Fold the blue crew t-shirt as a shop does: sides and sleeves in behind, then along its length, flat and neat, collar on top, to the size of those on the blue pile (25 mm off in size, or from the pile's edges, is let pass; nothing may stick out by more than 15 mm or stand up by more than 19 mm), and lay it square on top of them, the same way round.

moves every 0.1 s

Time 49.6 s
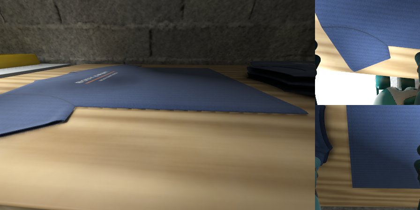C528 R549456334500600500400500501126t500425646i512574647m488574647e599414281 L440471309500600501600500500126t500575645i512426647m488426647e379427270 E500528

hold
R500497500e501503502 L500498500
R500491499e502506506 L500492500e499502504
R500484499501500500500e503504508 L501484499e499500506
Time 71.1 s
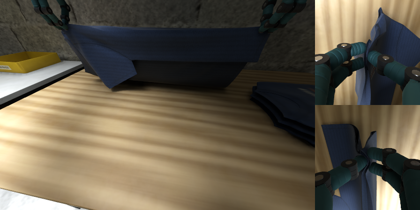C538 R574498337502599515484515403000t500491644i512508645m488508645e608450263 L419496363502599515516485598001t500508643i512490645m488491645e399452283 E505538

R498512486 L498513486500500499500
R498512485501500500500 L497513485501500499500
R498514484 L497514484
R498514483 L497515483
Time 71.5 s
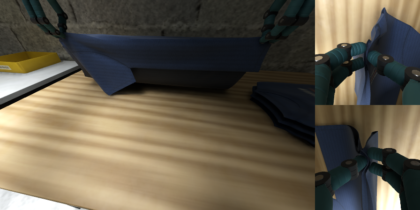C538 R573504330503599516484516403000t500491644i512508645m488508645e613452259 L418503356502599516516484597001t500508643i512491645m488491645e390455278 E505538

R497515483501500500500 L497515483
R497516483 L497515483501500499500
R498517482 L497516482
R497516482501500500500 L497517482501500500500
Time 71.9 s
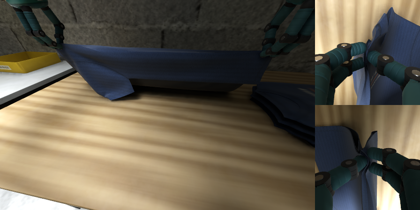C538 R572511323503598517484518403000t500491644i512508645m488508645e617455255 L417510348503598517516482597001t500508643i512491645m488491645e383457272 E505538

R497516481 L497517482501500500500
R498516482t500520489 L496516482
R498516482501500500500i500486493 L496515482501500499500
R498515483e507500492 L497515483
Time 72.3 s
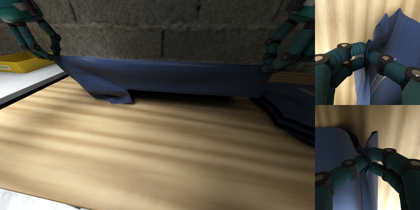C538 R571518316503598519484519403000t500491644i512508645m488508645e621457251 L415516342502598519516481597001t500508643i512491645m488491645e377459265 E505538

R497514484e505500493 L497514484
R498512485 L497514485
R498511486501499500500 L498511486501500500500
R498513487 L498513487
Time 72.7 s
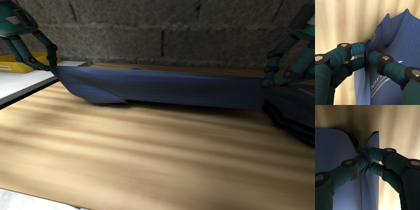C538 R570523309503598520484520403000t500491644i512508645m488508645e623458247 L414522335503598520516480597001t500508643i512491645m488491645e373459260 E505538

R498510489 L498510489
R499508491 L498508491
R499506493 L499506493501500499500
R500504495 L499504495
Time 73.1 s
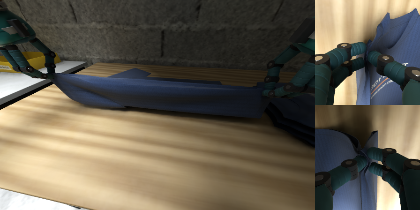C538 R569528305503598520485521403000t500491644i512508645m488508645e624459246 L414527330503598521516479596001t500509643i512491645m488491645e371460257 E505538

R500503497501501500500 L499502497
R500502498
R500500499500500500500
L500500500
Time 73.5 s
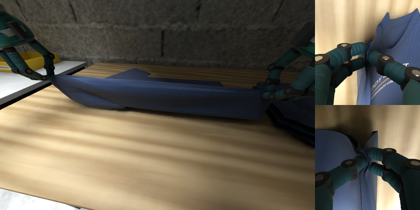C538 R569529304503598521484521404000t500491644i512508645m488508645e624460245 L413527329503598521516479596001t500509643i512491645m488491645e370460256 E505538

hold
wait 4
R500501499 L499501499
R500502498 L499502498
R500504496 L499503495
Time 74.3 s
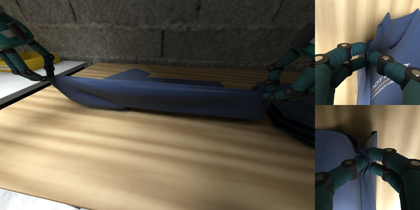C538 R569529303503598521484521404000t500491644i512508645m488508645e624460245 L413528329504598521516479596001t500509643i512491645m488491645e370460256 E505538

R499505494 L499504493
R499506491 L499506492
R499507489 L498508490
R498509489 L497509488
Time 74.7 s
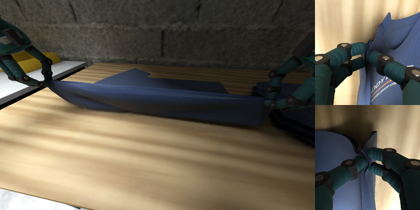C538 R568532299503598521484521404000t500491644i512508645m488508645e625461244 L413531325503598521516479596001t500509643i512491645m488491645e368460254 E505538

R498510488501500500500 L497510487501500500500
R498511486 L498511487
R498511485 L498511485
R498512484 L498512484
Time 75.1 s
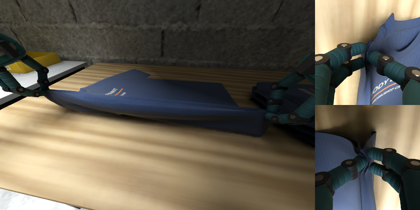C538 R567537293503597522484522404000t500491644i512508645m488508645e626463242 L412536319503598522516478596001t500509643i512491645m488491645e366459250 E505538

R498512484 L497512484
R497512484 L497513484501500500500
R497512484501500500500 L497513484
R497513484 L497513483
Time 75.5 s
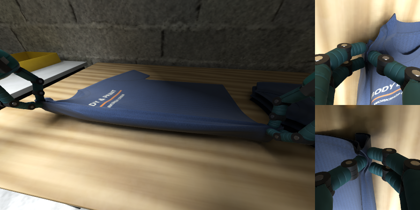C538 R566543286503597523484523404000t500491644i512508645m488508645e627466240 L411541312503597523516477596001t500509643i512491645m488491645e364459246 E505538

R498513484 L498512483
R498512484 L497512485
R498511485 L497512485
R497511486501500500500 L498511486501500500500
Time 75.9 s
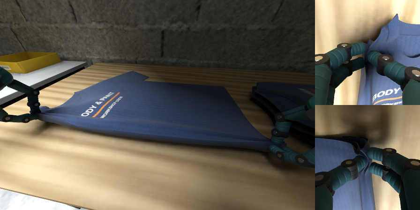C538 R565548280504597523484523404000t500491644i512508645m488508645e628469238 L410546306503597523516477596001t500509643i512491645m488491645e363459242 E505538

R498510487 L498510487
R498509488 L498509488
R499508490 L498508489e499496497
R499507491 L498507491500500499500
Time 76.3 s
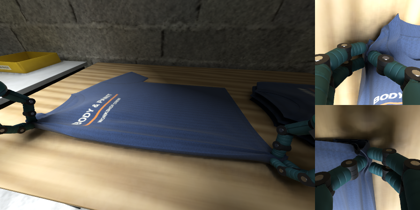C538 R564552275504597524484524404000t500491644i512508645m488508645e629472237 L409550301503597524516476596001t500509643i512491645m488491645e362458240 E505538

R499506493 L499506493
R499503495 L499503495
R500503497 L499502497
hold
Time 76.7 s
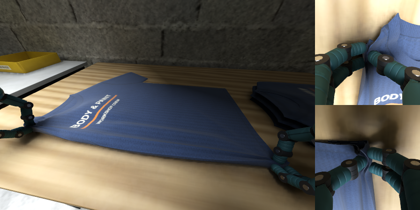C538 R564553273504597524484524404000t500491644i512508645m488508645e629473237 L408552299504597524516476596001t500509643i512491645m488491645e361457239 E505538

R500500499
hold
R500500500
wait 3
R500500499t500519490 L500500499
R500500498t500511494i500494497m500493497 L500500498t500491495i500508497m500507497
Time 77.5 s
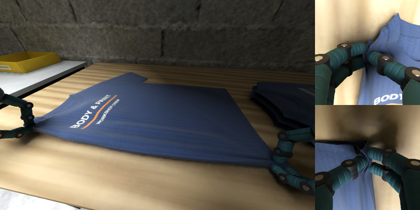C538 R563553273504597524484524404000t500491644i512508645m488508645e629473237 L408552298504597524516476596001t500509643i512491645m488491645e361457239 E505538

R500500497499500500500t500495499i500508500m500507500 L499500497499500500500t500506500i500494500m500493500
R499500496498500500500t500484502i500517502m500517502 L499500496498500501500t500517503i500485502m500484502
R499499496497500500500t500481502i500518502m500519502 L500500495497500501500t500519503i500482502m500482502
R499499496497500501500 L501500495497500500500i500486501
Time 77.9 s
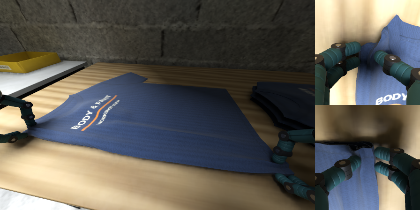C538 R563553271504598521484522404024t500479645i512520646m488520646e629473237 L408552297503598521516479596024t500521645i512480646m488479646e361457239 E505538

R499500495497500501500t500493500i500506500m500506500 L500500495497500500500t500506500i500494500m500494500
R499500495497500500500t500499500i500502500 L499500495497500500500
R498500495498500500500 L499500496498500501500
R498500496498500500500 L500500496498500501500
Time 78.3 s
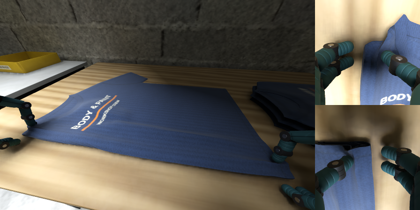C538 R563553269503598518484518403037t500472645i512526647m488526646e629473237 L408552295503598518516482597036t500527645i512474646m488474646e361457239 E505538

L501500497
R500500499499500500500 L500500498499500500500
hold
hold
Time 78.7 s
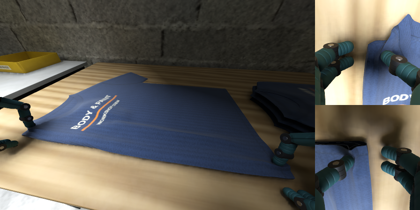C538 R562553268503599516484516403036t500473645i512526647m488526646e628473237 L408552293502599516516484597036t500527645i512474646m488474646e361457239 E505538

hold
R500500499499500500500t500493500i500506500m500506500 L500500499499500500500t500507500i500494500m500494500
R500500497 L500499498
R499500495498500501500 L500499496498500500500
R499499494497500501500 L500499494497500500500
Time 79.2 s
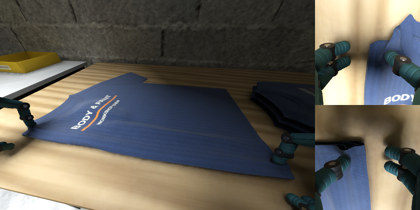C538 R562553267502599514484514402047t500467645i512531647m488531646e629473237 L408552292502599514516486598047t500533645i512469646m488469646e361457239 E505538

R499498495496500501500 L500498494496500501500
R499496496495500501500 L500496496495500501500
R499490498496500500500 L500491498495500501500
R500485501496500500500 L500485501496500500500
